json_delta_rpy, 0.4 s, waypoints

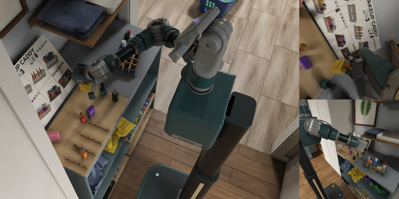R 557 -128 155, 8 -40 -91, 98 20 0, 12, tips 16 33 124, 23 62 125, 6 59 125, -10 42 56, -22 42 51. Base. Camera 42 571 1321, 15 -52 -84, -93 -36 6

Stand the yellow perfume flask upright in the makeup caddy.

{"arm": {"position": {"x": -60.5, "y": -36.3, "z": 40.0}, "rotation": {"roll": 0.9, "pitch": 0.2, "yaw": 14.2}, "grip": 0.00, "thumb": {"thumb_x": 1.7, "thumb_y": 21.5, "thumb_z": -8.3}, "index": {"index_x": -1.9, "index_y": -11.8, "index_z": -4.0}, "middle": {"middle_x": -0.2, "middle_y": -10.1, "middle_z": -4.4}, "ring": {"ring_x": 0.3, "ring_y": -0.2, "ring_z": 0.5}, "little": {"little_x": 0.4, "little_y": 0.0, "little_z": -0.2}}, "base": {"forward": 0.0, "left": 0.2, "turn_left": 0.0}}
